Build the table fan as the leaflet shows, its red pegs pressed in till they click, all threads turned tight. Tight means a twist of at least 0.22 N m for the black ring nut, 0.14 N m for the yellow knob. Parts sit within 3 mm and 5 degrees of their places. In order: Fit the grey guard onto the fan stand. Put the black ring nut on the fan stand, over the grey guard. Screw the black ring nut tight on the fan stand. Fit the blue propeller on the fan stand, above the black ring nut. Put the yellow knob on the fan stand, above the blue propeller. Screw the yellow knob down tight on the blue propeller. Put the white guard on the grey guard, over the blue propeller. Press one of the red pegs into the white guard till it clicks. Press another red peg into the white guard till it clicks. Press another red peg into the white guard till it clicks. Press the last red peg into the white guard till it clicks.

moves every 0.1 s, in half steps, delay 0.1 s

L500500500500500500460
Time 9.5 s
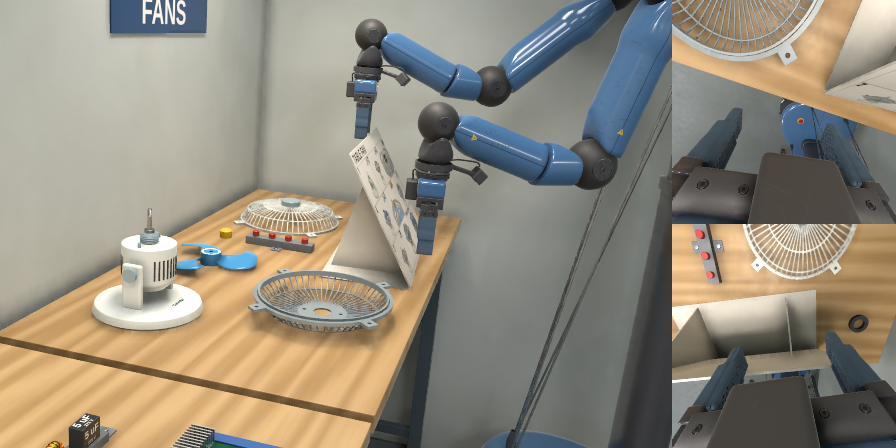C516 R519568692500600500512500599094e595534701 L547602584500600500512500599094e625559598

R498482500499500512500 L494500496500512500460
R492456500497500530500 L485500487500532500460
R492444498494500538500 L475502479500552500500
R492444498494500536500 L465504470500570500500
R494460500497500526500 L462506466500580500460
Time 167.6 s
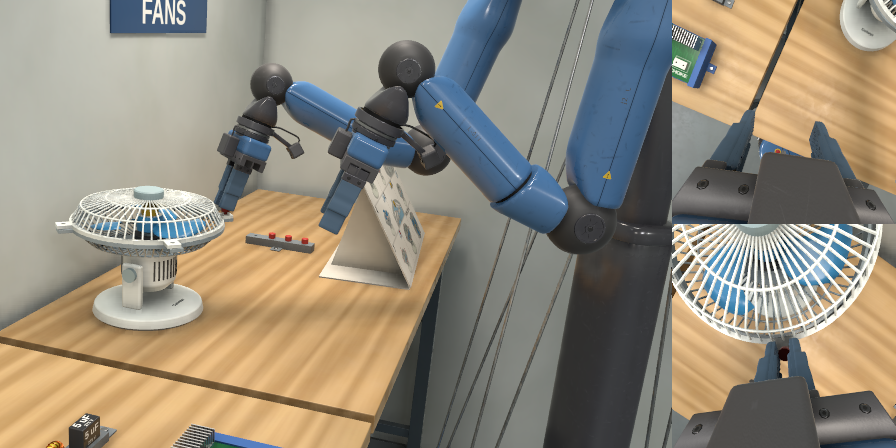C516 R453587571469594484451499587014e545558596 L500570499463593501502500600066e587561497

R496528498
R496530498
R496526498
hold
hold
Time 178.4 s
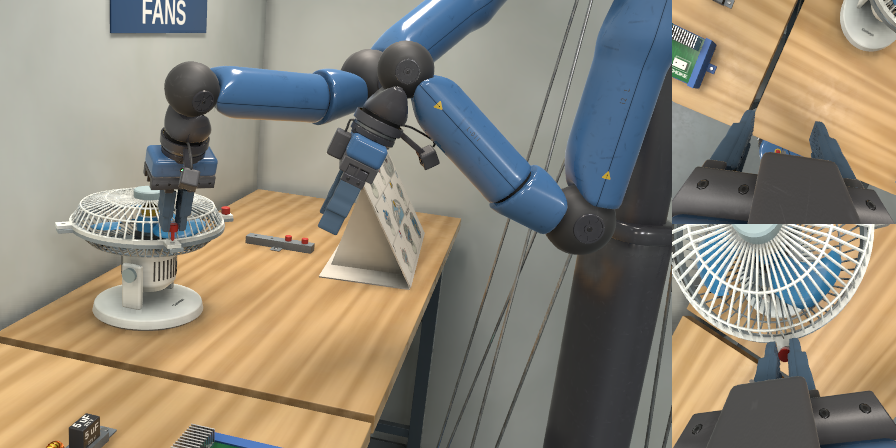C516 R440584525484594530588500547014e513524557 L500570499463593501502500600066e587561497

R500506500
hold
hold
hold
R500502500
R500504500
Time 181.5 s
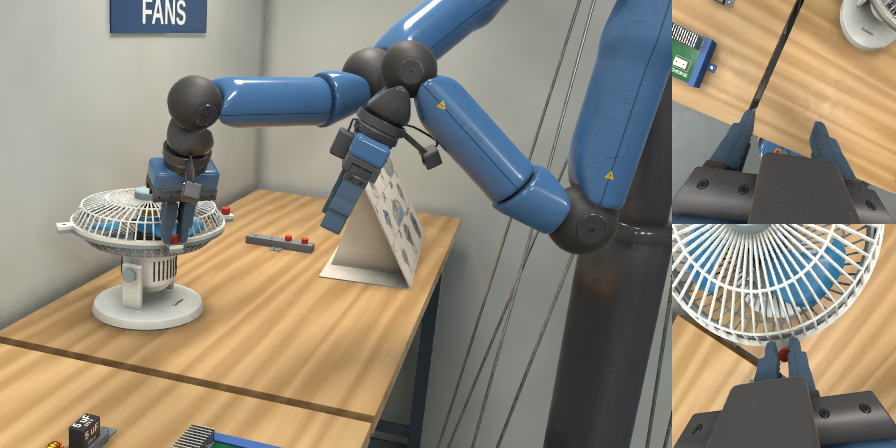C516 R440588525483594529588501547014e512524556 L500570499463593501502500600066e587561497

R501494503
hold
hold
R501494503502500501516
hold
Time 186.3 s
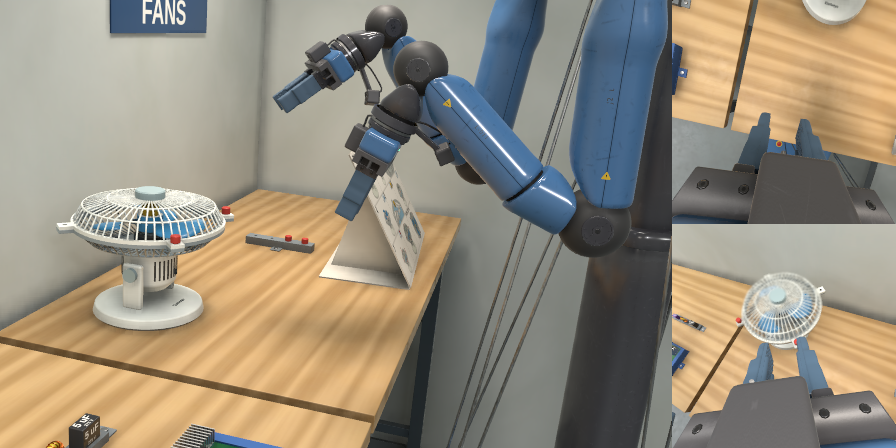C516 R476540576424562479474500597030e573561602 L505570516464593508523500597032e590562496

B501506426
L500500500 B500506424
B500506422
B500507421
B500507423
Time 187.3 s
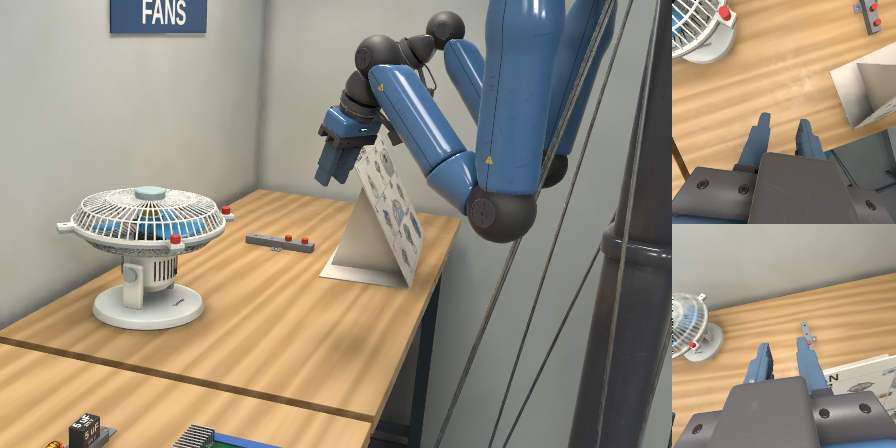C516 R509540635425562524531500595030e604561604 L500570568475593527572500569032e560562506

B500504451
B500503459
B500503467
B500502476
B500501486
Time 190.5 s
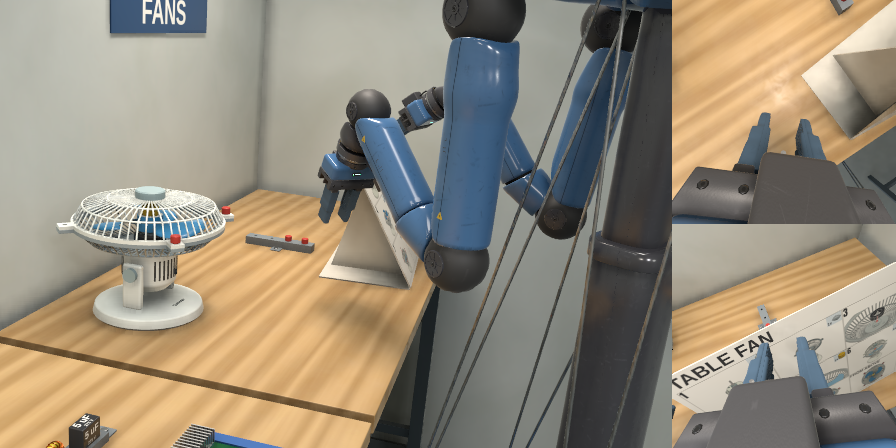C516 R528563650432562539550500587030e615585600 L502593590481593533587500549032e550586516

L422470578507530507500
L423482589502532503500
L431498594494534499500
L447518599492534496500
L460534605492534496500
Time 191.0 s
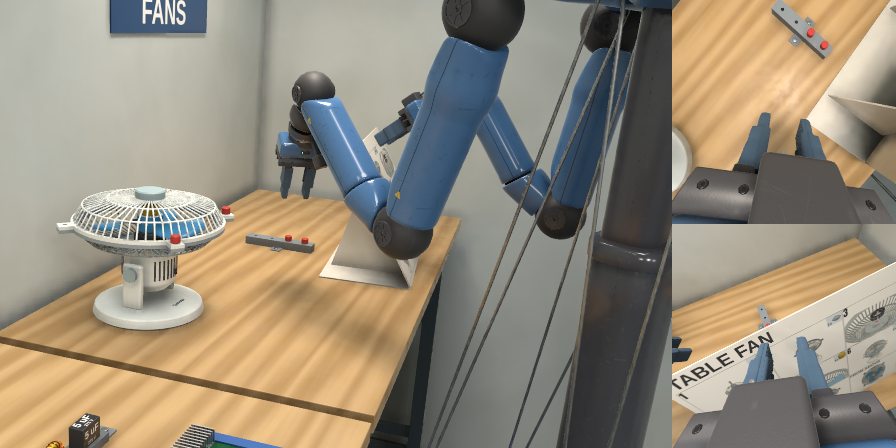C516 R527564650432562539550500587030e615585600 L482589613491592538598501522032e531582538

L474544607496534498500
L487550608502532499500
L500552609504530499500
L510550610506530501500
L517550607506528501500
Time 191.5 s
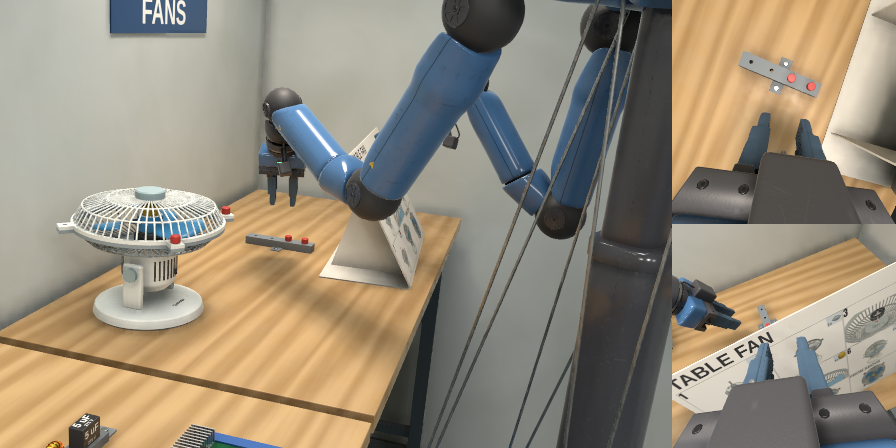C516 R528564650432562539550500587030e615585600 L477602643505593537600499490032e519572557

L521550590506522501500
L515550550504512502500
L507544514
L504526499
L503508498
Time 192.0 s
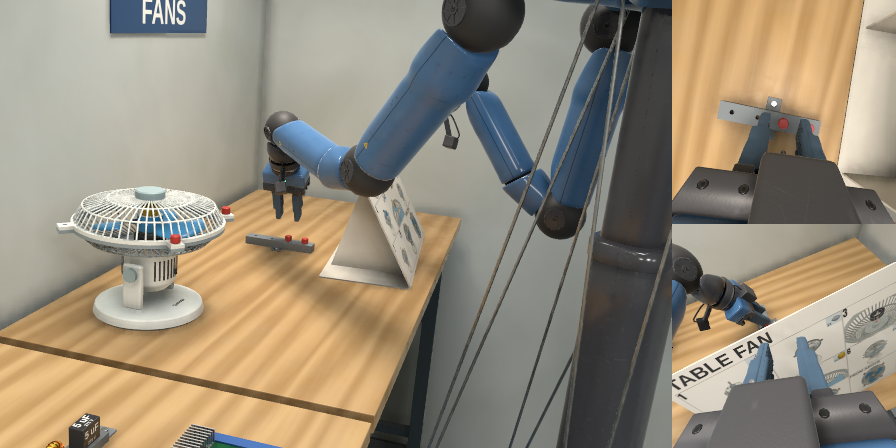C516 R528564650432562539550500587030e615585600 L480614658509592538597500477032e517564568

hold
hold
hold
hold
L500500500
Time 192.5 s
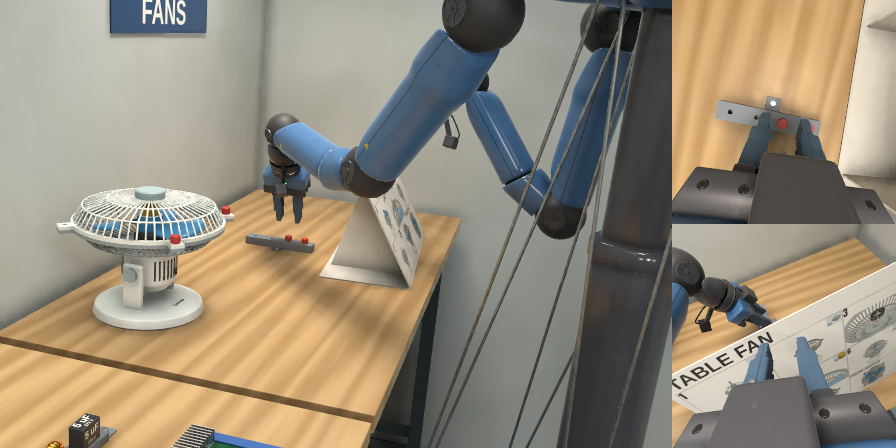C516 R528564650432562539550500587030e615585600 L480614658509592539597500477032e517564568

L500500500
hold
hold
L502516503
L505532504497502499500
L504538502
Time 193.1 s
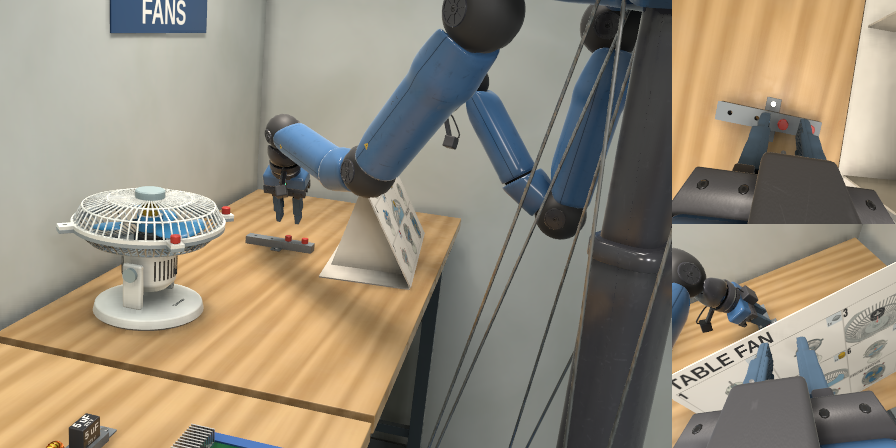C516 R528564650432562539550500587030e615585600 L480616659509592539597500477032e517564568

L501536502
L500530500
L500524500
hold
L499502498
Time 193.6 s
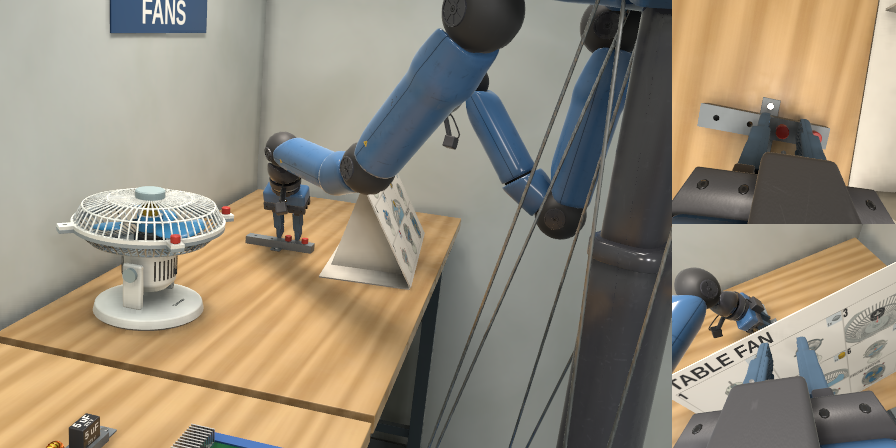C516 R528564650432562539550500587030e615585600 L481625659510592537597500476032e517563569

hold
L502500499500500500468
hold
L500500500
hold
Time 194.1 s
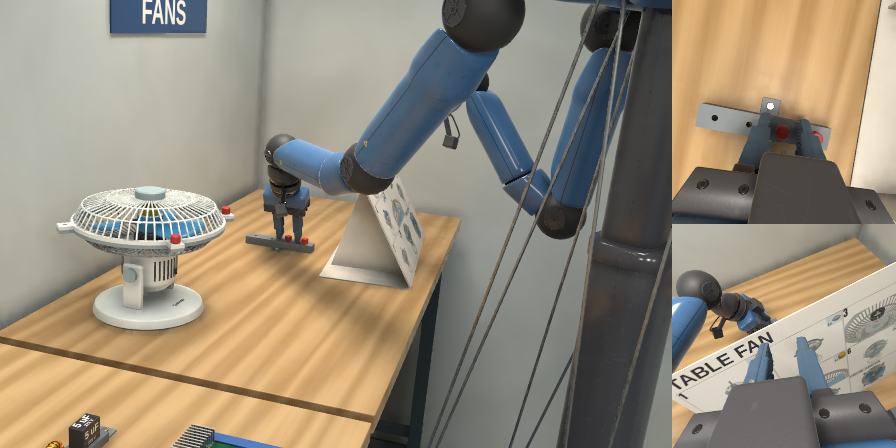C516 R528564650432562539550500587030e615585600 L481626659509592538597500476032e517563569

hold
hold
hold
hold
L500472500
L494444495500498500500
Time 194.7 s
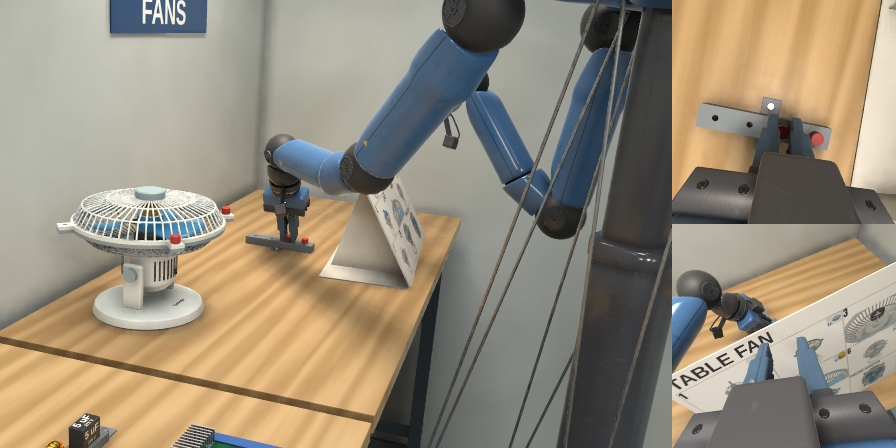C516 R528564650432562539550500587030e615585600 L480625659510592537597500476014e517563569

L469438468500490500500
L439444440497482499500
L422448425497478499500
L416450420497476499500
L415454418497476499500
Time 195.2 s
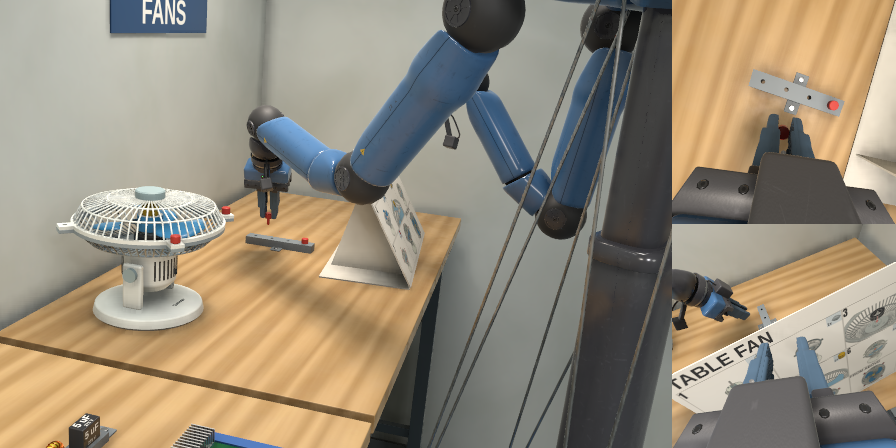C516 R528564650432562539550500587030e615585600 L467609646504593538600500490014e514566563

L416454420497476499500
L416452420497476499500
L416450420498476501500
L417452421498476501500
L416452420500476500500
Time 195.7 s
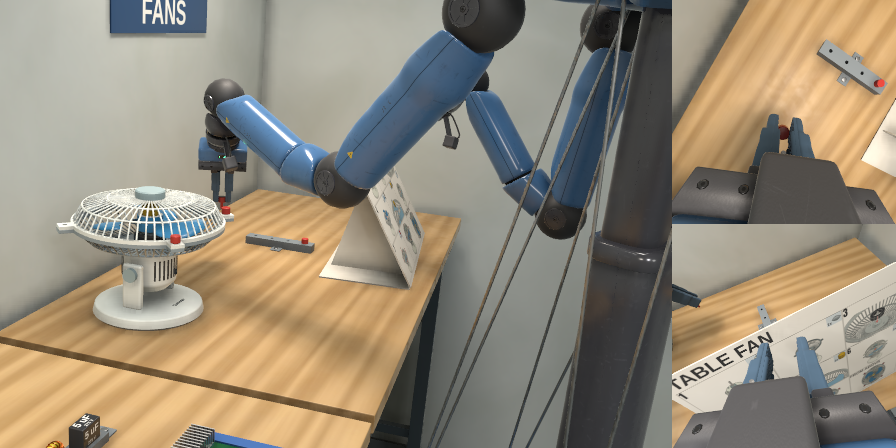C516 R528564650432562539550500587030e615585600 L443596623495593536599500514014e505566555

L416452420500476500500
L417452421501476502500
L417452421501474502500
L416452420501474502500
L419454420501476502500
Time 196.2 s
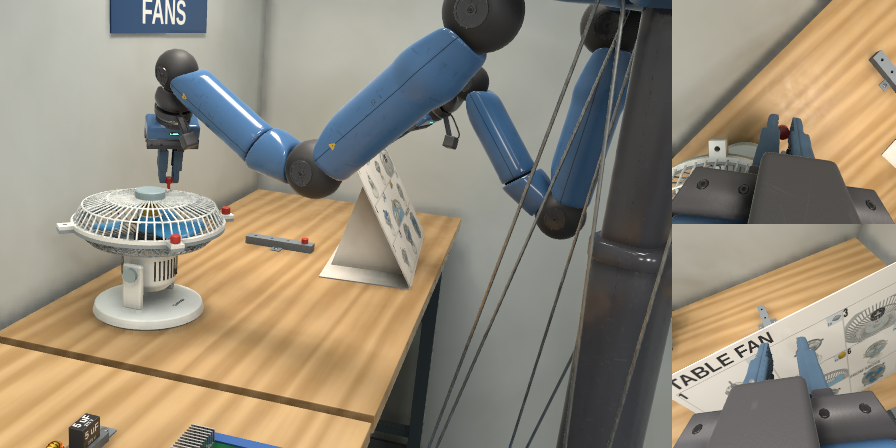C516 R528564650432562539550500587030e615585600 L419582601487593535593499537014e493561548

L426464427501478502500
L451496453501486502500
L479524480500494500500
L497524495
hold
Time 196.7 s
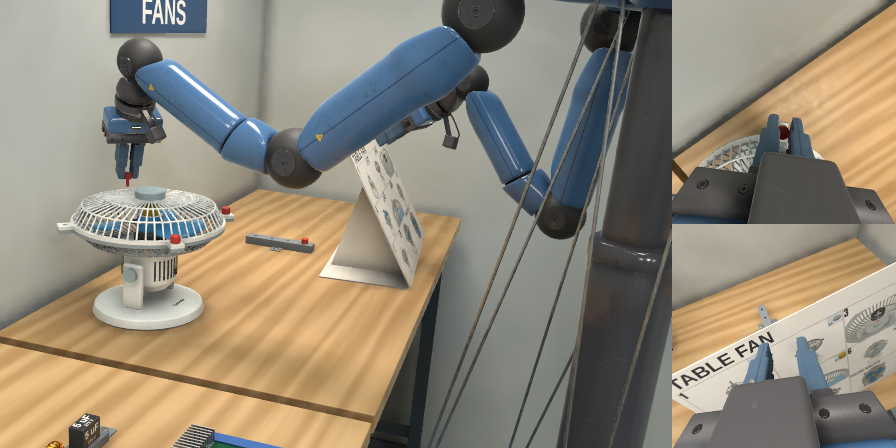C516 R527564650432562539550500587030e615585600 L406580587482592534587499549014e485556542

hold
hold
L502506496
L504514492
L505516494501500502500
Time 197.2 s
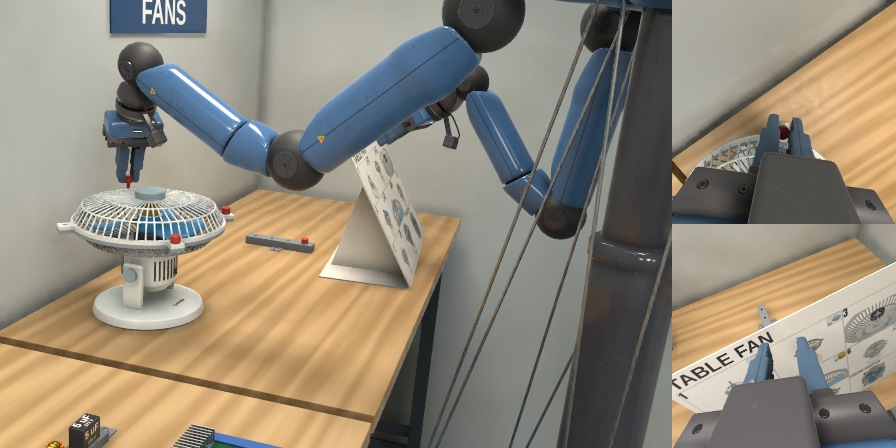C516 R528564650432562539550500587030e615585600 L406582587482592534587500549014e486557541

L503514498
L502512499
L500508500
L500508500
L500506500
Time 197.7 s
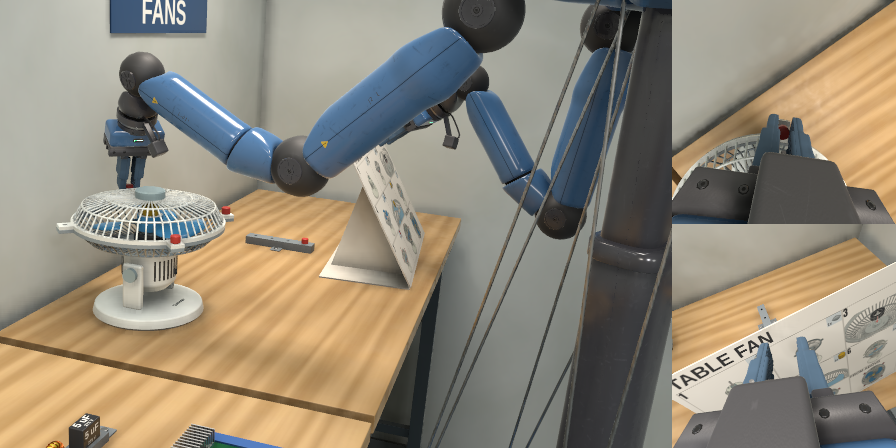C516 R528564650432562539550500587030e615585600 L406585586481592534587500549014e488559540

hold
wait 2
L500508500
L500516500
L501520502
L499526503
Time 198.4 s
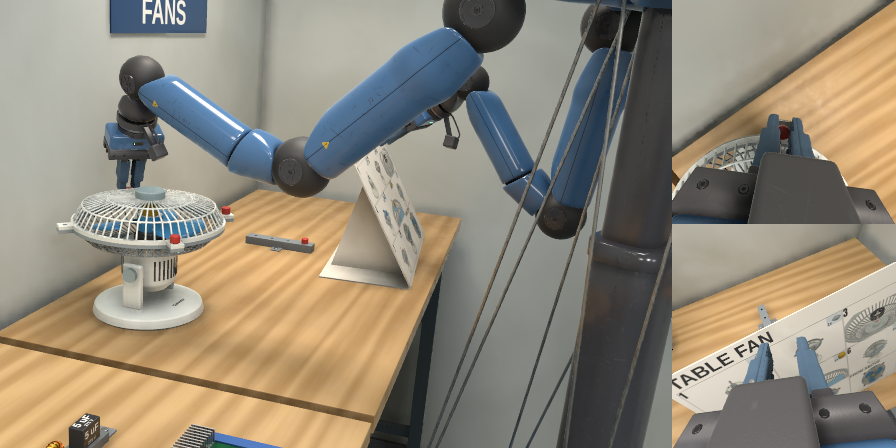C516 R528563650432562539550500587030e615585600 L406586586481592534587500549014e488560540

L499528503
L498532504
L498532504
hold
hold
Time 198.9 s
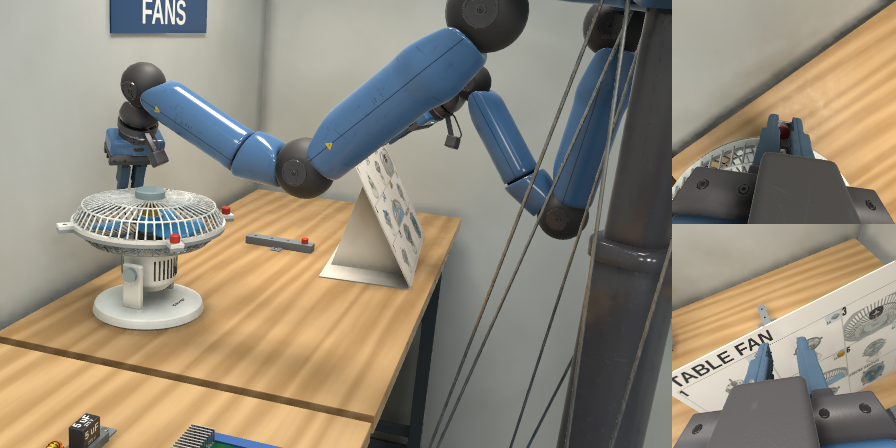C516 R528563650432562539550500587030e615585600 L406589586480592534587501549014e489560540

hold
L500510500
L500498500
L500496500
hold
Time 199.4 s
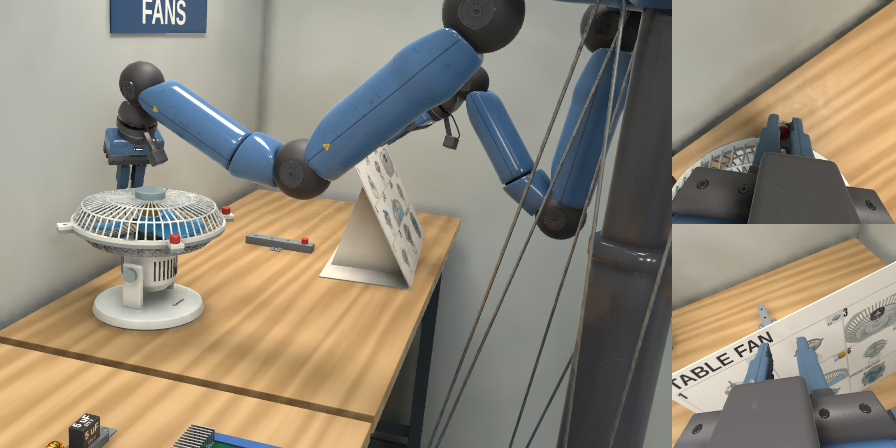C516 R527564650432562539550500587030e615585600 L406589586481592534587500549014e489560540

hold
L500494500500500500516
hold
hold
hold
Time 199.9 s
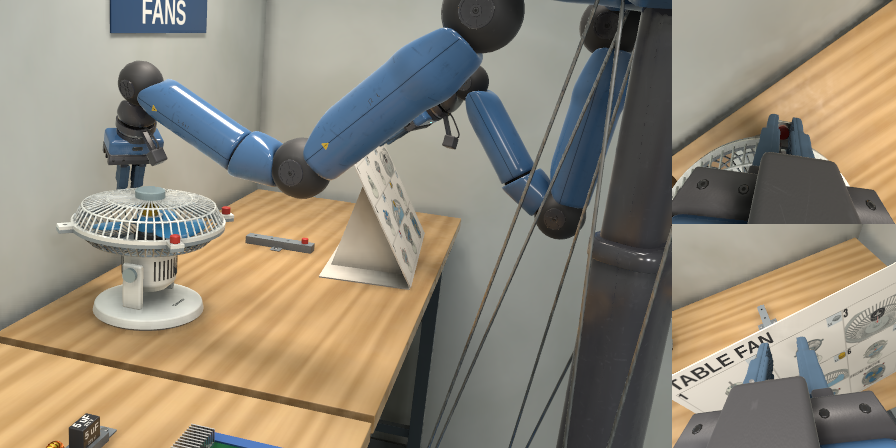C516 R527564650432562539550500587030e615585600 L406589586482592534587499549014e488560540

L502494499501500502500
hold
hold
L500502500
hold
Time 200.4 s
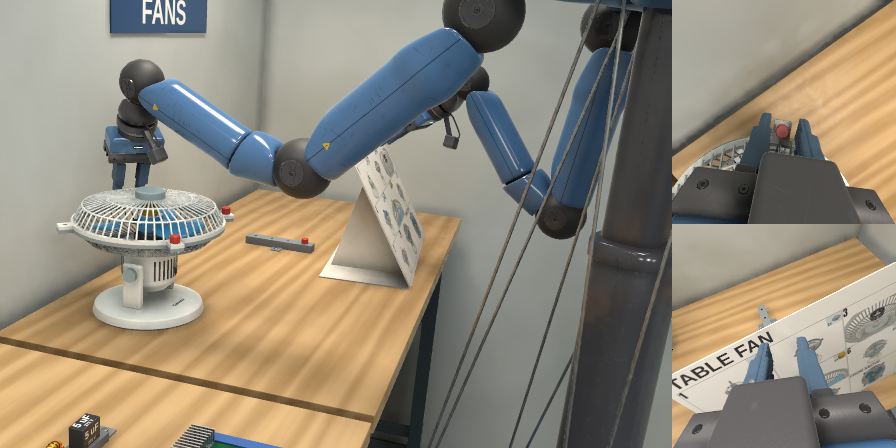C516 R528564650432562539550500587030e615585600 L407588586481592534587500549030e489560540

hold
hold
L504474502500502500500
L512452511497506499500
L545464537494522499500
L577494563492538498500
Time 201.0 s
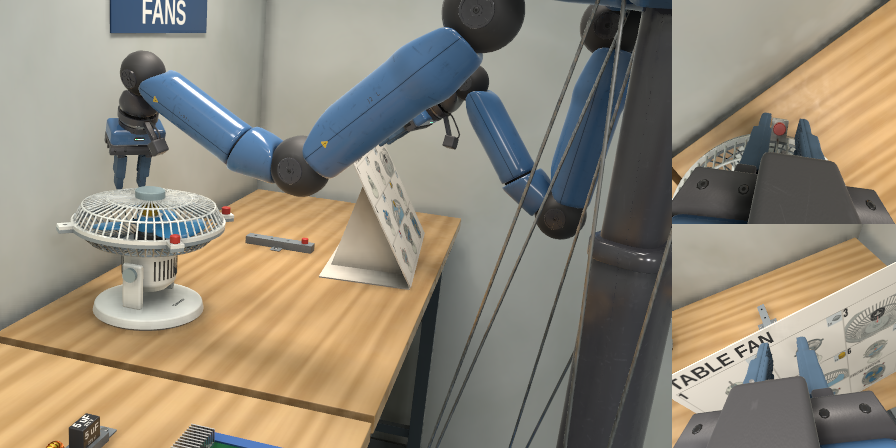C516 R527564650432562539550500587030e615585600 L408583587482592534588500547030e488559541

L594516576490546500500
L596526580490550500500
L596532580493550497500
L595534578495548496500
L594536576496548498500
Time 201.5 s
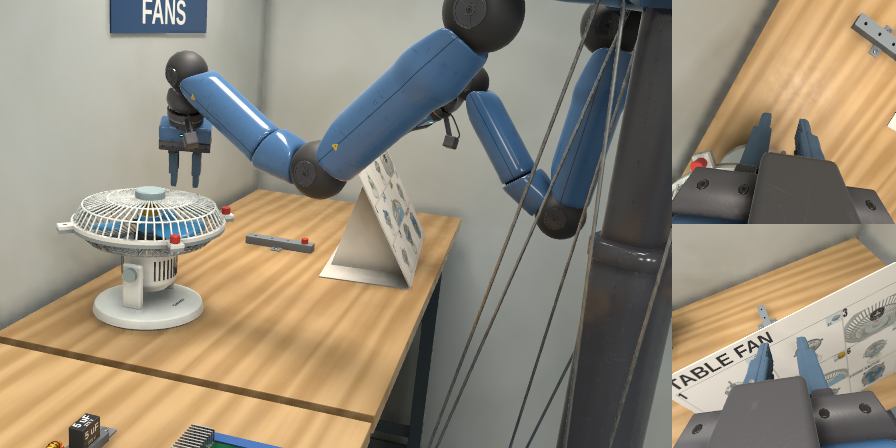C516 R528564650432562539550500587030e615585600 L435588610498595530600501501030e498563552

L593534575498548497500
L594532576499548496500
L595532578502548496500
L595534578504548495500
L594534576504548495500
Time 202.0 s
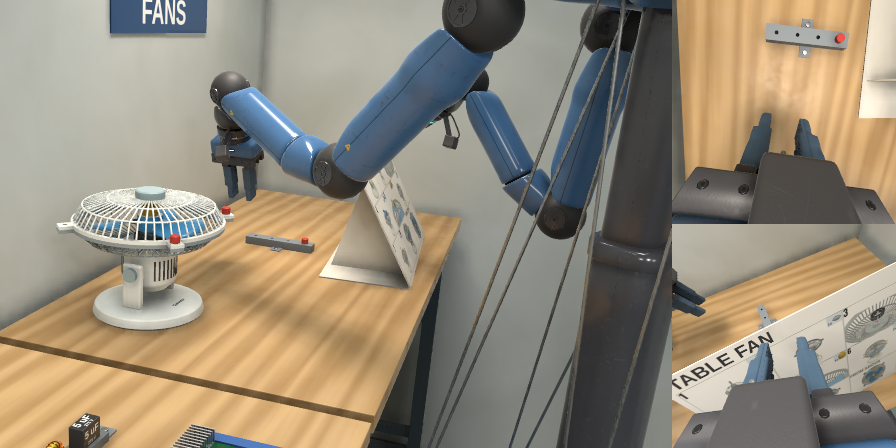C516 R528564650432562539550500587030e615585600 L458596629513596527592499460030e505563560

L594532576507548495500
L593532575508548494500
L590534574508546494500
L582534567509540496500
L550540541508524497500
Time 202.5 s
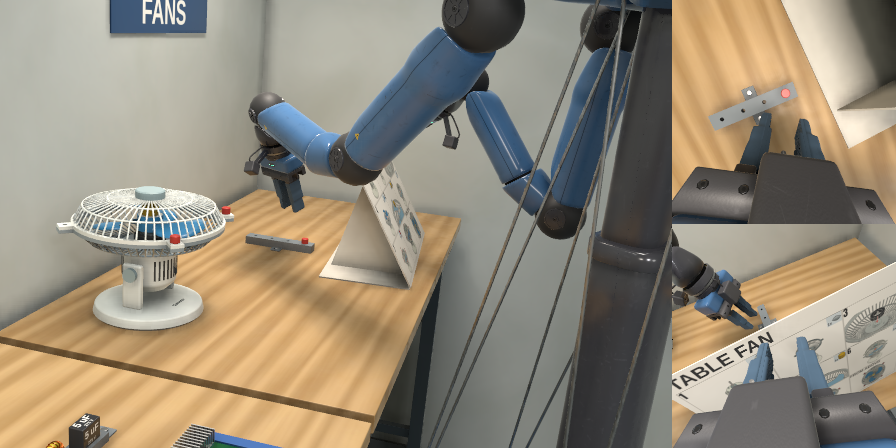C516 R528564650432562539550500587030e615585600 L484606650529593522564498423030e512559572

L516544513503510498500
L500528500
hold
hold
hold
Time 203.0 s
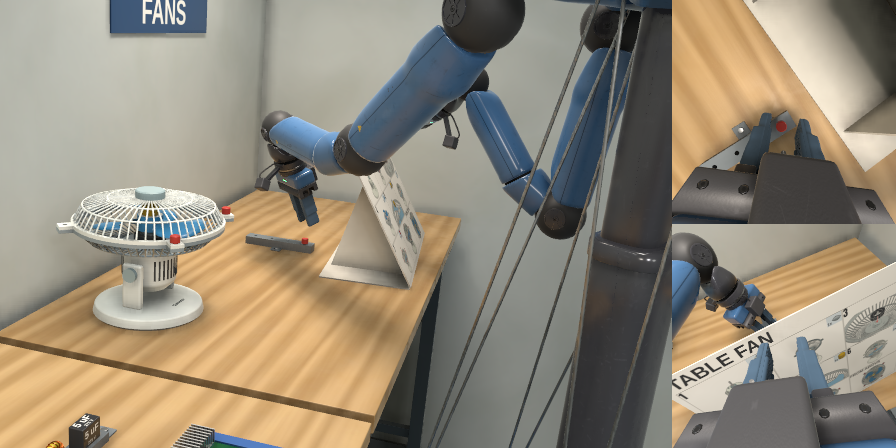C516 R527564650432562539550500587030e615585600 L491614656533592521554500416030e513556575

L500516500
L499534498500498500500
L499538498
L499536498
L499530498
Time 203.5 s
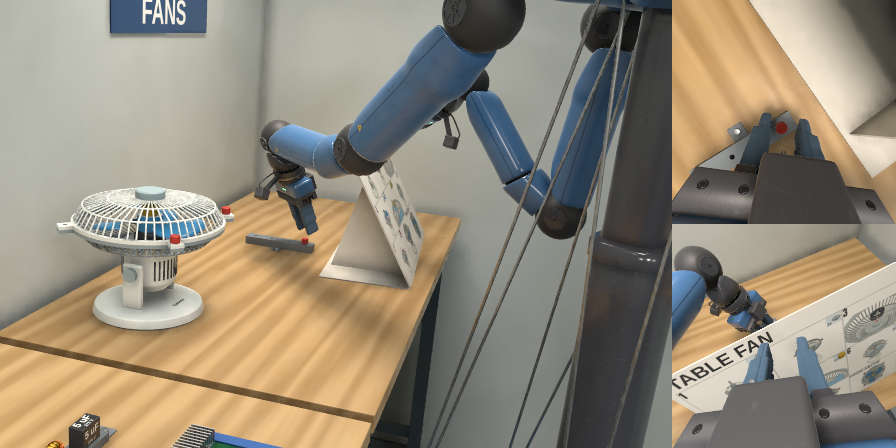C516 R528564650432562539550500587030e615585600 L491620656533592521555500416030e513556576

L502524499
L500512500
hold
L500498500
L502500499501500502470
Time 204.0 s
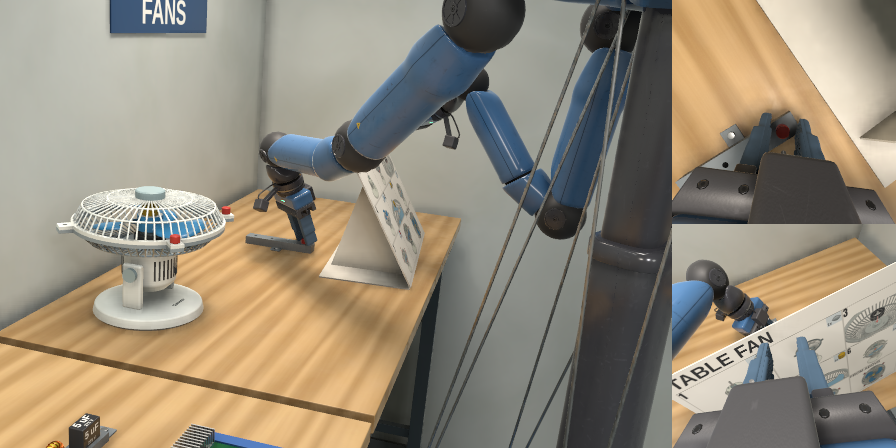C516 R528564650432562539550500587030e615585600 L491626655533592521555500416030e512555576

hold
hold
hold
hold
hold
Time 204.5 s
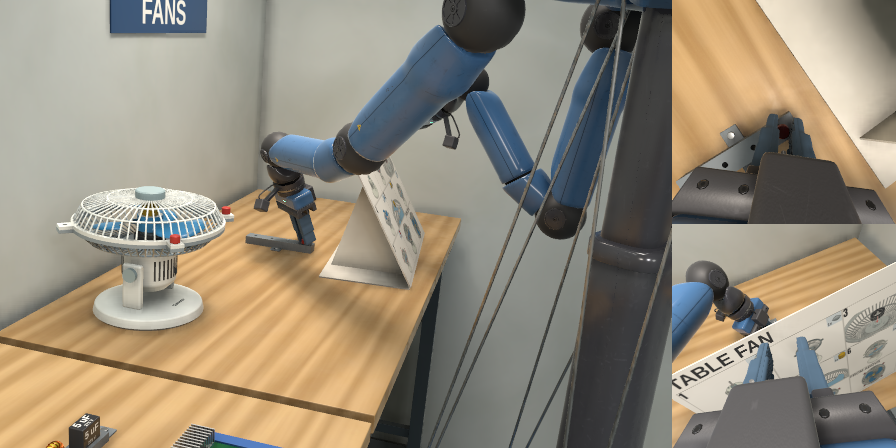C516 R528564650432562539550500587030e615585600 L491626655532592522555500416015e513556576

hold
hold
L500472500
L495444496497496499500
L473436468487478499500
L448438434478456500500
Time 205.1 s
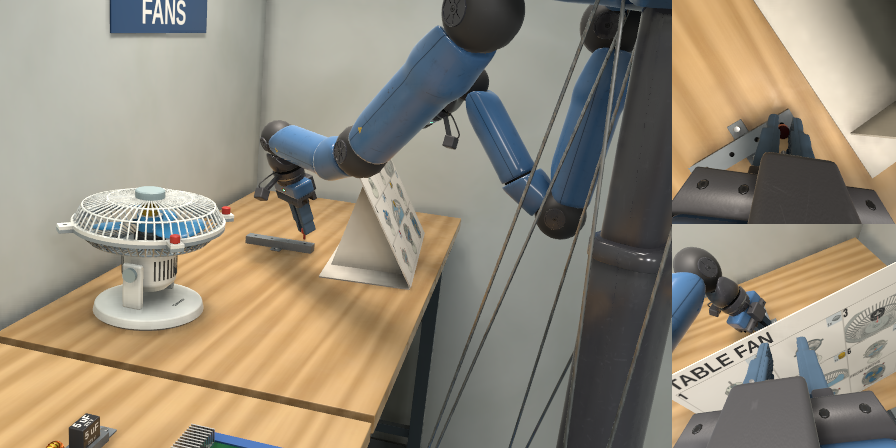C516 R528564650432562539550500587030e615585600 L490618654532593521558499418014e513557575

L433440417477444501500
L428444413475440503500
L426444413483438507500
L424444414492436513500
L423444417500436517500
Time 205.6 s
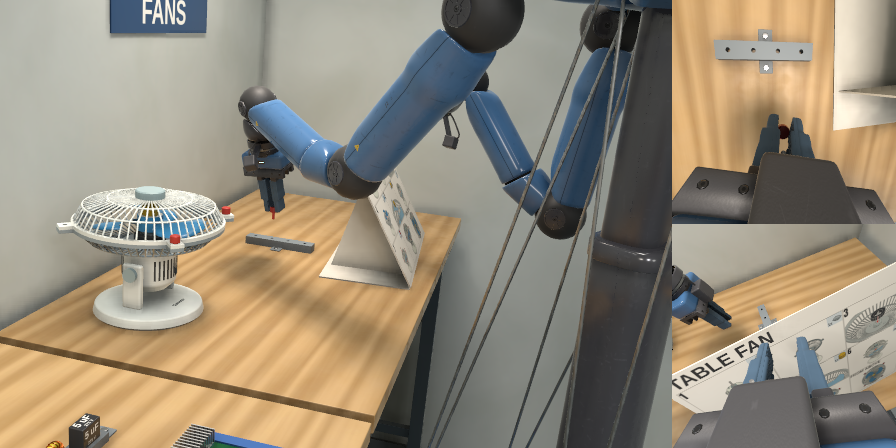C516 R527564650432562539550500587030e615585600 L471602632517597518592491462014e511564564

L423442417505434521500
L422442415507432522500
L421442416509432520500
L420442415510432518500
L421442413511432516500
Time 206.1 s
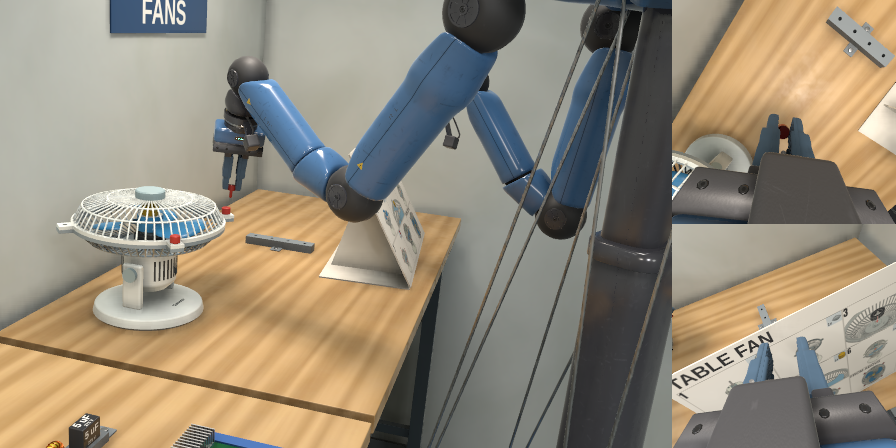C516 R528564650432562539550500587030e615585600 L449585609484596525596509525014e511571551

L423444412511432516500
L422446411510432515500
L422450408510432510500
L423456405510430508500
L422468403508430504500
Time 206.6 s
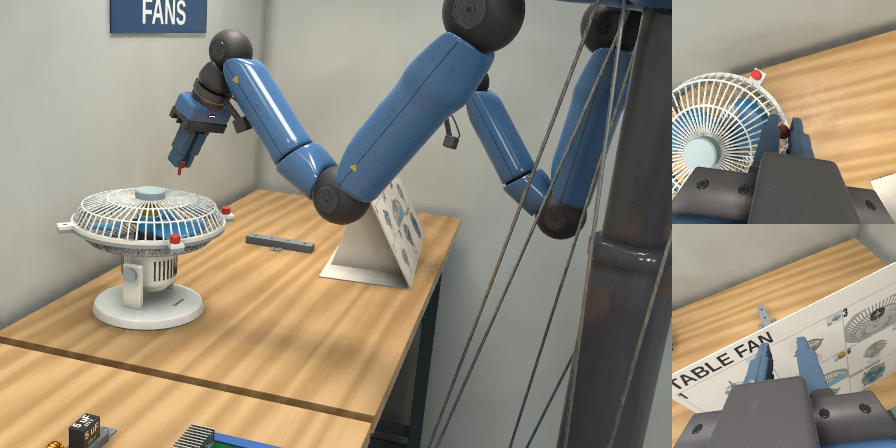C516 R528564650432562539550500587030e615585600 L428571583459590515559513580014e505571544

L422480401507430500500
L424490399508430497500
L424498399507430495500
L425508398507432495500
L427518400508432494500
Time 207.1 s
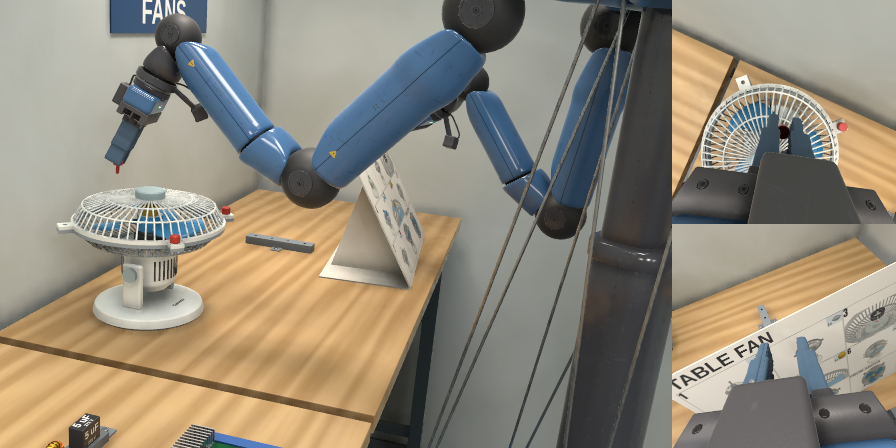C516 R528564650432562539550500587030e615585600 L406567555458590492495506600014e492563539

L432532408509438496500
L441544421509446499500
L463550450504466499500
L488548482501488502500
L499530498499498503500
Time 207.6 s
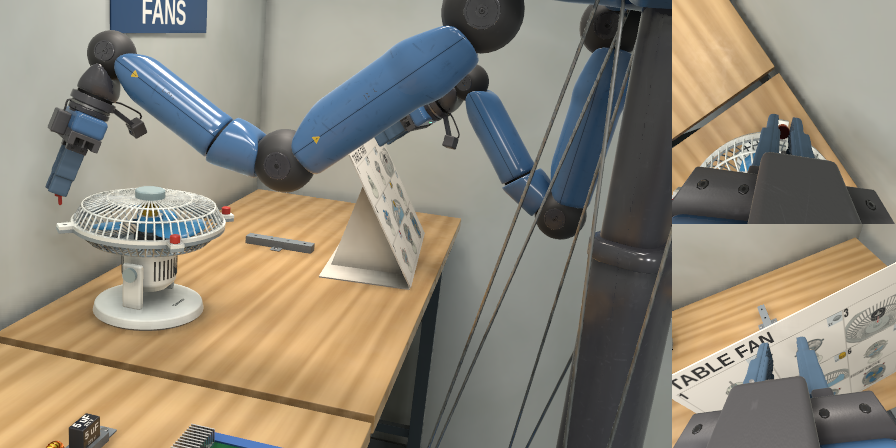C516 R527564650432562539550500587030e615585600 L391578535467592480450501587014e482556532

hold
hold
hold
L506508505
L511514509
